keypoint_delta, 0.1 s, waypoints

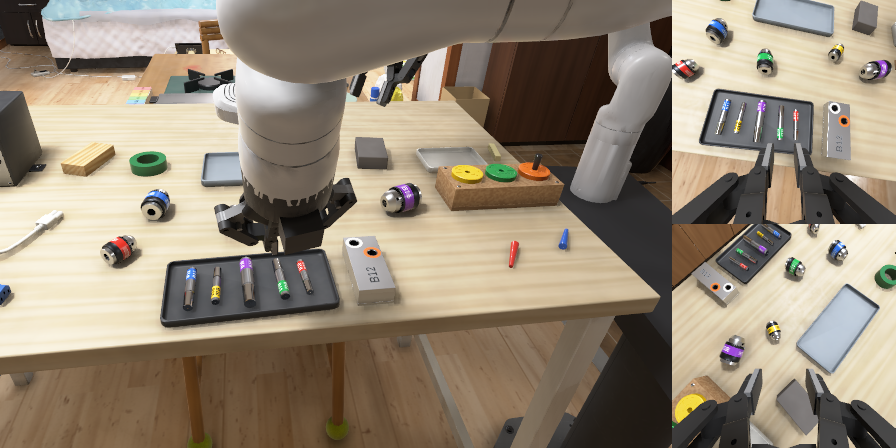R 71 247 767, -30 90 -32, -76 -3 65, 48. L -38 292 409, -7 86 51, 95 -11 30, 22. Camera 413, 3 56 83, 100 -5 0

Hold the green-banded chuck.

R387518384504517536480484480 L494513503499500501499500501
